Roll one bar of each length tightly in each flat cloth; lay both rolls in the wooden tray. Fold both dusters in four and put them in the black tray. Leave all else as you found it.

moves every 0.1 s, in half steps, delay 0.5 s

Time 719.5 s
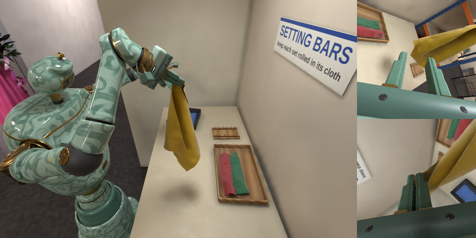C535 R499556386574561529442579480002e436575325 L491596447546531416443438446030e414604537

L503540486502512464500
L503540486502510464500
L501540484502512464500
L501538486502512464500
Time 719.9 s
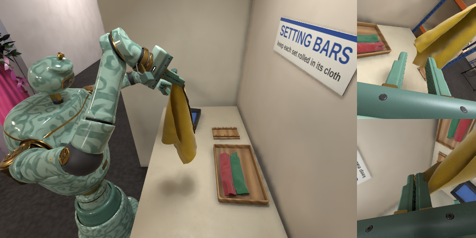C535 R499556386574561529442579480002e436575325 L492604444545520413425456451030e413611537

L501536488500510468500
L501524492501506480500e503530488
L500508496e504506496
L498500498500502498500e502498500
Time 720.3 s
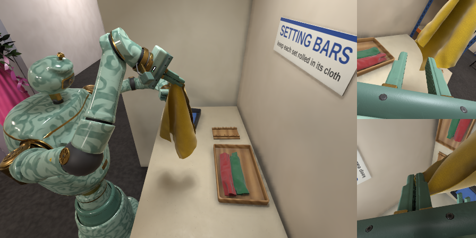C535 R499556386573561529442579480002e436575325 L493612442542511410414476456030e414619535

hold
hold
hold
hold
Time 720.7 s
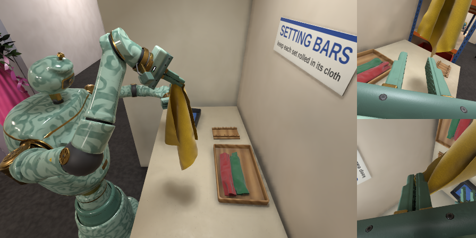C535 R499556386573561529442579480002e436575325 L494619439537504407407495462030e415629532

hold
hold
hold
hold
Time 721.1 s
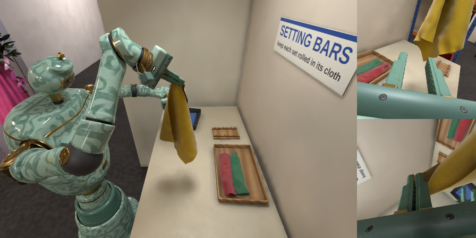C535 R499556386574561529442579481002e436575326 L494619439537503407407496463030e415628532

hold
hold
hold
hold
